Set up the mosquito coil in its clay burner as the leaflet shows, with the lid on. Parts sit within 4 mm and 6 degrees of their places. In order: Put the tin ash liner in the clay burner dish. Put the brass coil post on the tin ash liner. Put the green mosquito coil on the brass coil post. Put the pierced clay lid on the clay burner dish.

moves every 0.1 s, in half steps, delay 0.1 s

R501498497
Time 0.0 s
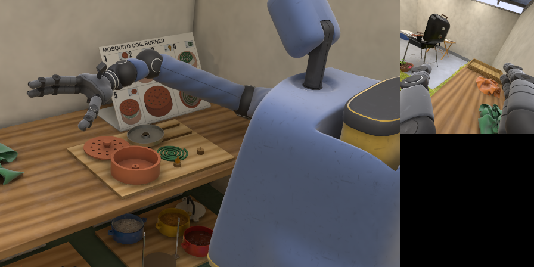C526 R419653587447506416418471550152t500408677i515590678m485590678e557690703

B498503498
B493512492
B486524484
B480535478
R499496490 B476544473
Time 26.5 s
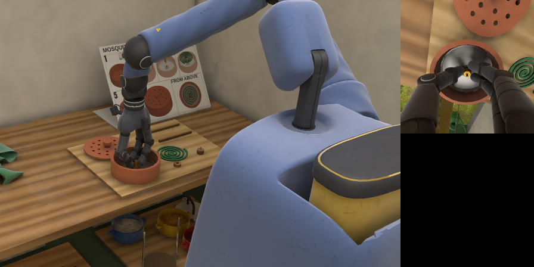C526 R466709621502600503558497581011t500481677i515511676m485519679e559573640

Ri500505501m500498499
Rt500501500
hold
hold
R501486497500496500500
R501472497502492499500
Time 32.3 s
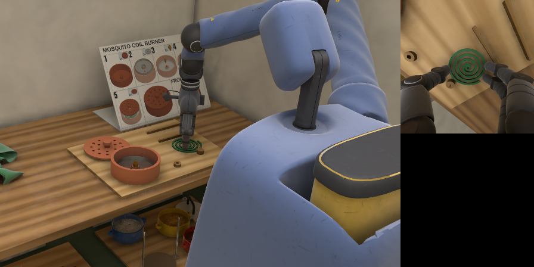C526 R504711669500600500501500600073t500452677i515547678m485546678e603580650

hold
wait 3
R501502497
R501506497501500502500
R501510497
R501508497
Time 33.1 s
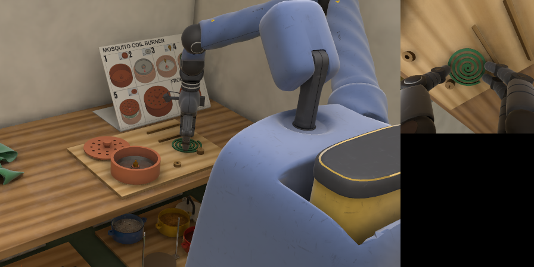C526 R505713669500600500501500600073t500452677i515547678m485546678e603581650

R499504498
R499502496
hold
hold
Rt500504499i500496500m500496499
Rt500505499i500495500m500495499
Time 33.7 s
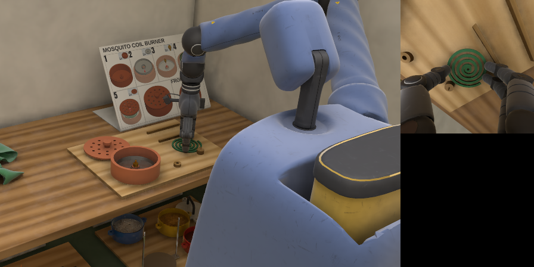C526 R504714669500600500501500600070t500453677i515546678m485546678e603582651

Rt500505500m500495500
Rt500500501i500500501m500500501
Rt500503500i500498500m500498500
R499498498t500505499i500496499m500496499
Ri500496499
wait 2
R499490498
R499480496
R498470494500504500500
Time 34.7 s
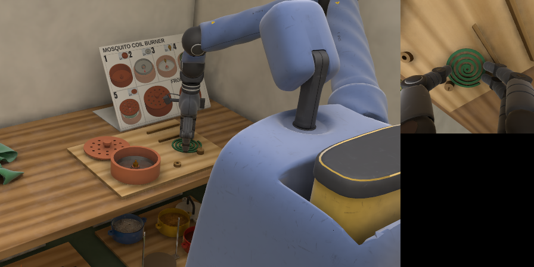C526 R504714669500600500501500600067t500454677i515545678m485544678e603582651

R498466492500508500500
R494462489500514500500
R489460485499522498500
R486458482499530498500e492486494
R482458478500534500500e492486494
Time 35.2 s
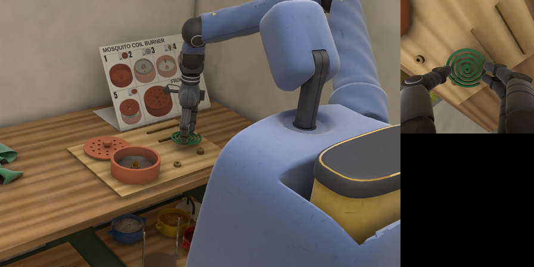C526 R503704666500600500514500599067t500454677i515545678m485544678e604577649

R479462469500536500500e491490497
R476470464500536500500e483496499
R468480458500538500500e477500499
R464488453500538500500
R463492449500536500500
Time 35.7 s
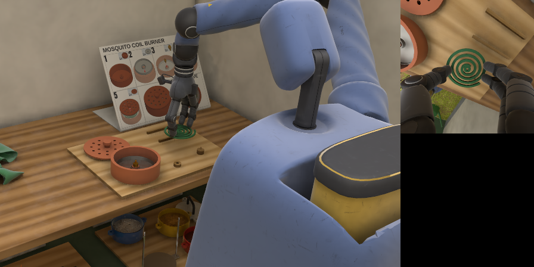C526 R496697658500600500548500588067t500454677i515545678m485544678e599575647

R462494447500536500500
R463496449500536500500
R464498448500536500500
R465498450500536500500
R463498451500536500500e462504500
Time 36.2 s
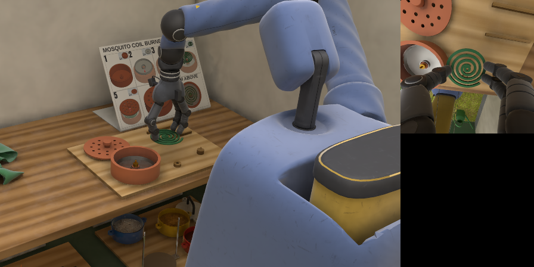C526 R487696646500600500572500569067t500454677i515545678m485544678e591576648

R463498449500536500500
R464498448500536500500
R463498449498536501500
R463496451498536501500
R463498449500536500500
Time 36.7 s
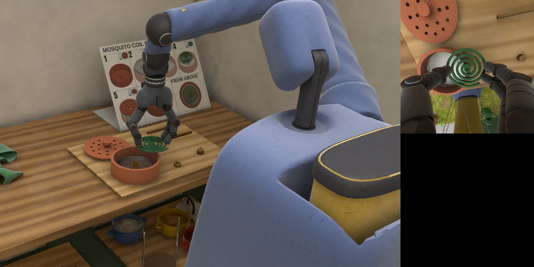C526 R477696632500600500592500540067t500454677i515545678m485544678e580577647

R464502448500536500500e456508495
R469508457500534500500
R476514466501532502500
R484518478501526502500
R491516486500520500500
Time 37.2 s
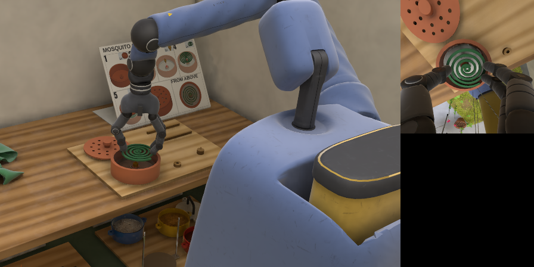C526 R468699620500600500600500505067t500454677i515545678m485544678e568580646

R496512493500514500500
R498508494500510500500
hold
hold
R499498498
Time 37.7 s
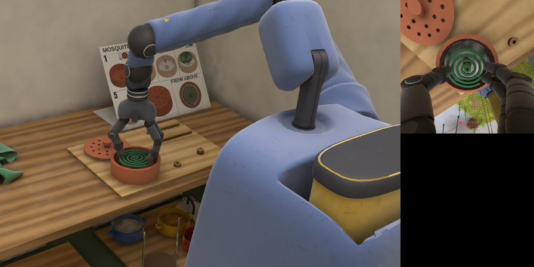C526 R467702619500600500600500495067t500454677i515545678m485544678e567582647

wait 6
R500498500
R500502500
R499506498
R501506497
R501506497
R499506498
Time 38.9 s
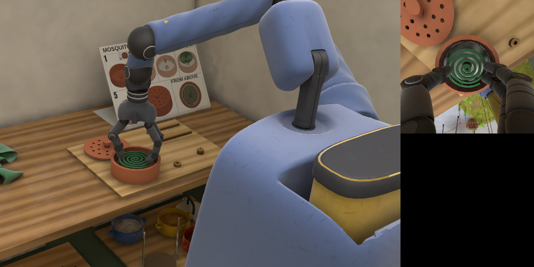C526 R467703619500600500600500495067t500454677i515545678m485544678e567583647

R499506496
R499504496
R499502496
R499500498i500497500m500497500
Rt500502500i500499500m500499500
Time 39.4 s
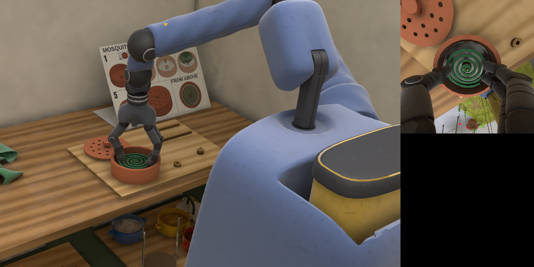C526 R467705619500600500600500495067t500454677i515545678m485544678e566585648

Rt500499500i500501500m500501500
Rt500498500i500501500m500502500
hold
hold
hold
R501488496504498499500
